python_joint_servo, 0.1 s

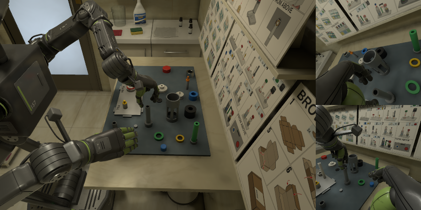R joints 79 80 -65 114 -64 49 -158, 439 -219 181, -7 64 -76, 94 30 16, 96, tips 15 -12 123, 21 106 124, 4 106 125, -13 107 122, -28 104 102. L joints 122 0 -114 79 92 -89 111, 528 -7 145, 0 1 -100, -78 -63 0, 40, tips 15 -19 125, 24 -75 126, 7 -74 125, -10 -40 66, -21 -39 60. Torso joints 342. Base. Camera 585 -615 674, -2 74 -67, 100 2 0
right.servo_j([1.385, 1.394, -1.136, 1.998, -1.117, 0.847, -2.757])
right.gripper.move(0.096)
right.move_thumb(0.015, -0.012, 0.123)
right.move_index(0.021, 0.106, 0.124)
right.move_middle(0.004, 0.106, 0.125)
right.move_ring(-0.013, 0.107, 0.122)
right.move_little(-0.028, 0.104, 0.102)
left.servo_j([2.132, -0.007, -1.997, 1.383, 1.608, -1.547, 1.944])
left.gripper.move(0.040)
left.move_thumb(0.015, -0.019, 0.125)
left.move_index(0.024, -0.075, 0.126)
left.move_middle(0.007, -0.074, 0.125)
left.move_ring(-0.010, -0.040, 0.066)
left.move_little(-0.021, -0.039, 0.060)
torso.move(0.342)
base.move(0.000, 0.000, 0.000)

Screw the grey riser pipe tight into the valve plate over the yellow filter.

left.servo_j([2.123, -0.009, -2.000, 1.387, 1.602, -1.542, 1.954])
left.gripper.move(0.034)
left.move_thumb(0.015, -0.025, 0.125)
left.move_index(0.024, -0.069, 0.126)
left.move_middle(0.007, -0.069, 0.125)
